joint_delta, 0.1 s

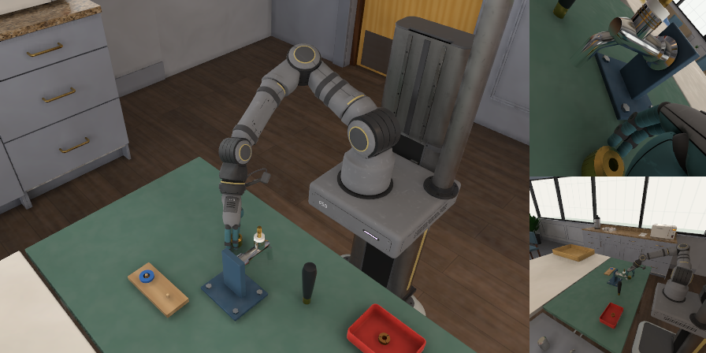R joints 98 67 77 120 -54 35 -35, 423 -120 20, 0 1 -100, 80 60 0, 43, tips 12 11 105, 20 66 105, 5 66 106. Torso joints 502. Base. Camera 943 516 899, -54 -55 -64, -72 70 0

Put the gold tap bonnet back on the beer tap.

R497502492499496493500492t500504500i500495500m500494500 B500500500
